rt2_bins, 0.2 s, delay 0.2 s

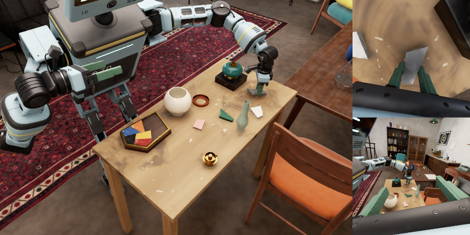R 470 -167 1260, 4 100 -7, 94 -2 34, 110. L 496 597 808, 0 0 -100, -72 70 0, 33. Base. Camera 1126 -442 1725, -56 45 -70, 62 78 0

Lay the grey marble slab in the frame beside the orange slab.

0 128 128 128 128 128 128 0 134 102 147 128 128 114 254 128 128 128
